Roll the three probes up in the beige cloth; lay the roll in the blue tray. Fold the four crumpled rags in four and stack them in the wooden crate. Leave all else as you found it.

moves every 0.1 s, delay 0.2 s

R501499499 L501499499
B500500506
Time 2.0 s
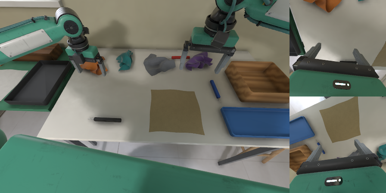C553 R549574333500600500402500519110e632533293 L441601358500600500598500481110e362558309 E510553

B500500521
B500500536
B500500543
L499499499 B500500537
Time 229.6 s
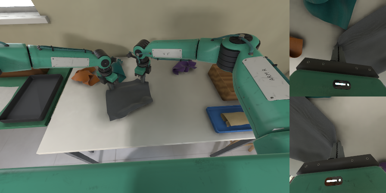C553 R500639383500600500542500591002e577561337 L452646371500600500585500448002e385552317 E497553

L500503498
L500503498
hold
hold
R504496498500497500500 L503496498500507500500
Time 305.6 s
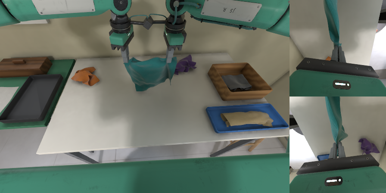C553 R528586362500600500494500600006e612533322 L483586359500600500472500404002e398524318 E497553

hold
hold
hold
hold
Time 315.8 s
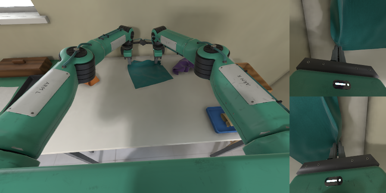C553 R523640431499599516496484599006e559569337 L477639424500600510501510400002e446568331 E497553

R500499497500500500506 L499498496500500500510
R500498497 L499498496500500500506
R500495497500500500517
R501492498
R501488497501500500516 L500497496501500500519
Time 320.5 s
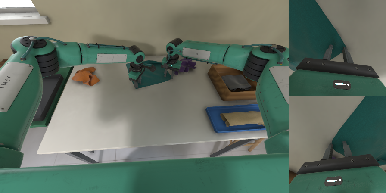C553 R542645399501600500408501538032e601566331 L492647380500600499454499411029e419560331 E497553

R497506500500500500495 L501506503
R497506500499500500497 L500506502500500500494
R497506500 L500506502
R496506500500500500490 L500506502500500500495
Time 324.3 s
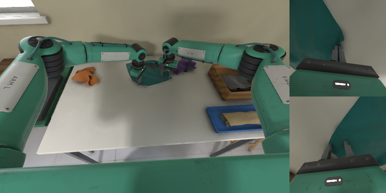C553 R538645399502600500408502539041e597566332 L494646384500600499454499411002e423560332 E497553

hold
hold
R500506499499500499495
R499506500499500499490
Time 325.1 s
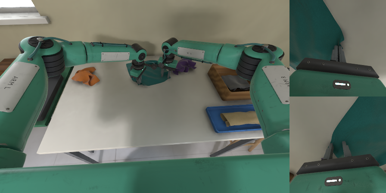C553 R537645400502600500408502539026e596566333 L494646384500600499454499411002e423560332 E497553

R498506500
R498506500499500499495
R497506500
hold
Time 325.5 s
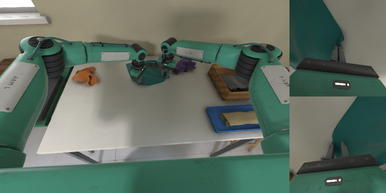C553 R536645400502600499408502539017e594567334 L494646384500600499454499411002e423560332 E497553

R498506499
hold
hold
hold
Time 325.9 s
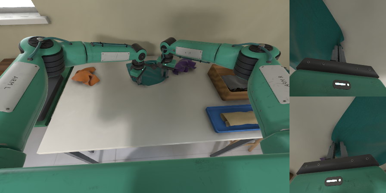C553 R535645400502600499408503539016e594567334 L494646384500600499454499411002e423560332 E497553

R499506499500500500496
R498506499500500500492
R498506500
R498506500499500499495
R497505500
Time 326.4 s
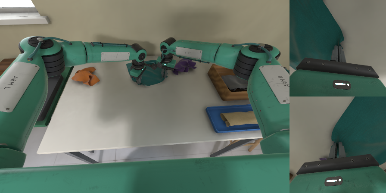C553 R535645401502600500408502539007e593567334 L494646384500600499454499411002e423560332 E497553

R497505500
R497504499
hold
R499504499
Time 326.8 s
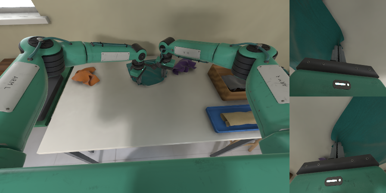C553 R534645401503600499408503539002e592567334 L494646384500600499454499411002e423560332 E497553

hold
hold
R499496495500504502500 L499496497500499500500
R498487491501509503500 L497486495501499499500
R499480490501512502500 L497478494
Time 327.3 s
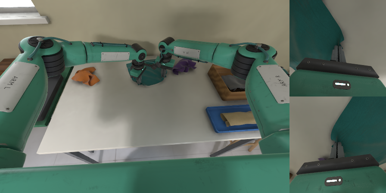C553 R534644399501600499410502543002e593566333 L494645383500600499455499411002e422559331 E497553

R498476489501512501500 L497474492
R499476487500512500500 L497475491500499500500e494485498
R499476486500511500500 L496475491e494484498
R499474484500511500500 L495473489500498500500e491485497
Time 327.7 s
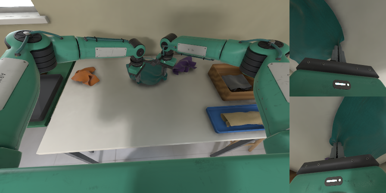C553 R533636396500600500417500556002e598561332 L493636380500600500456500410002e418553330 E497553

R498471481500512500500 L496471487500498500500e490484496
R498469477499512500500 L495469484500498500500e489483495
R499467476499511500500 L495467484500498500500e489480494
R499468475500511500500 L495468483499498500500
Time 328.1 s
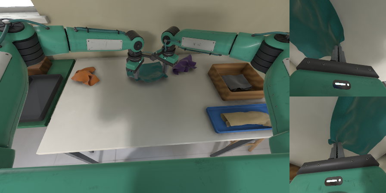C553 R532623387500600500429500571002e604554329 L490623375500600501458501409002e413544328 E497553

R498468476500512500500 L495468484499497500500
R497468476499512500500e506481495 L496468483
R498467476499511500500 L496467483500498500500
R498467475500511500500 L496467483500498500500
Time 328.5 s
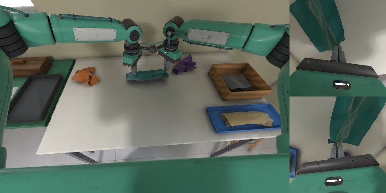C553 R532611378500600500441500581002e609547326 L489611369500600500461500408002e407536325 E497553

R498468475500512500500 L495468484500497500500e492483492
R498468476500512499500 L495468484500497500500e493482492
R497467476499512499500 L496468484500498500500e493483492
R497467475499511500500 L496468484499498500500e493483491
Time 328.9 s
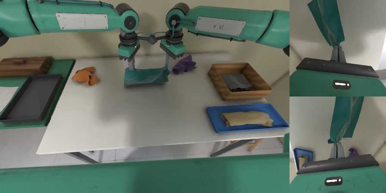C553 R531596367500600500457500590002e612539323 L486596362500600500465500406002e403529321 E497553

R498470477500510500500 L496470485499498500500e494486492
R499481485500507500500 L498480489
hold
L499500500
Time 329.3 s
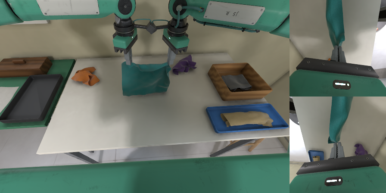C553 R530586360500600500469500595002e614533321 L485586357500600500467500406002e400522318 E497553

hold
hold
hold
R499498497
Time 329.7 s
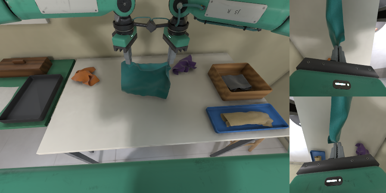C553 R530586359500600500469500595002e614533320 L485586357500600499467499406002e400522318 E497553

L499499498
hold
R500499499
hold
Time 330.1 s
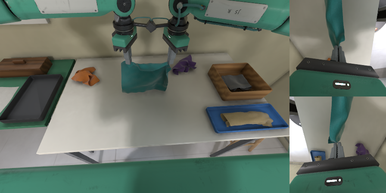C553 R530586359500600500469500595002e614533320 L485586357500600500467500406002e400522318 E497553

hold
hold
hold
hold
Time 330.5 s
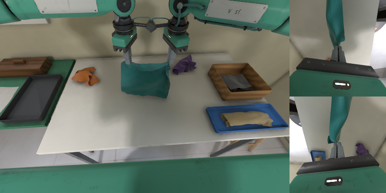C553 R530586359500600500469500595002e614533320 L485586357500600500467500406002e400522318 E497553

hold
hold
hold
hold
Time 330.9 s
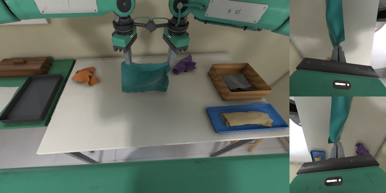C553 R530586359500600500469500595002e614533320 L485586357500600500467500406002e400522318 E497553

hold
hold
hold
hold
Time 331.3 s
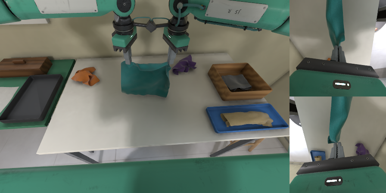C553 R530586359500600500469500595002e614533320 L485586357500600500467500406002e400522318 E497553

hold
R499509508 L499508508
R499519519 L497518519
R498525531500502500500 L496525531
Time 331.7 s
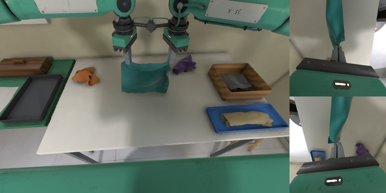C553 R530588362500600500469500595002e614534321 L485588360500600500467500406002e400523319 E497553

R498525538500505500500 L497526538e514519512
R498526539501506500500 L498526540e517518512
R498527539501506500500 L498526539
R497527539501505500500 L497528539
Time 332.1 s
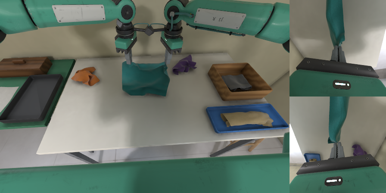C553 R529598375500600499474501597002e608540326 L484598373500600499467499406002e406531323 E497553

R497529540501505500500 L497529540
R498531541501506500500 L497531541e526526512
R498532540501506500500 L498531540e529527511
R497530540501506500500 L498530540502499500500e534528512
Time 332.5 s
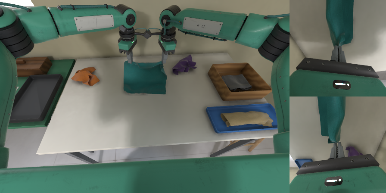C553 R528613395500600499483501598002e598547331 L483613393500600499467499406002e415541328 E497553

R497527537501505500500 L497527537e535527510
R498516523501503500500 L498516523e525518506
Le512509503
R500497499 L500497499
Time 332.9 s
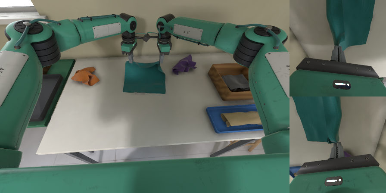C553 R528622407500600499488501599002e586555334 L483622405500600499468499405002e426550330 E497553

hold
hold
R500500500
R500500500 L500500500
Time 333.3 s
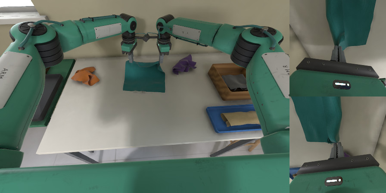C553 R528622407500600500488500599002e586555335 L483622405500600500468500405002e426550331 E497553

R500500501 L500500500
L500500500
hold
hold
